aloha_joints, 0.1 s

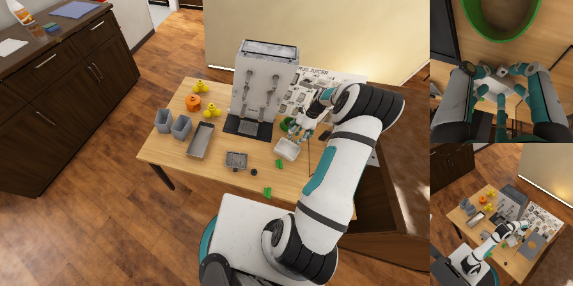R joints 11 52 79 3 64 118, 624 -91 63, -24 10 -97, -63 -77 8, 54, tips 0 -35 147, 33 -11 147, 20 28 147, -21 28 146, -33 -11 146. Torso joints 604. Base. Head 16 58. Camera 9 205 816, 51 15 -85, 28 -96 0
[0.184, 0.900, 1.376, 0.057, 1.123, 2.051, 0.34, 0.000, -0.035, 0.147, 0.033, -0.011, 0.147, 0.020, 0.028, 0.147, -0.021, 0.028, 0.146, -0.033, -0.011, 0.146, 0.604, 0.000, 0.000, 0.000, 0.280, 1.013]

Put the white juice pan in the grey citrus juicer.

[0.181, 0.923, 1.390, 0.059, 1.087, 2.052, 0.34, 0.000, -0.035, 0.147, 0.033, -0.011, 0.147, 0.021, 0.028, 0.147, -0.021, 0.028, 0.146, -0.033, -0.011, 0.146, 0.604, 0.000, 0.000, 0.000, 0.280, 1.013]
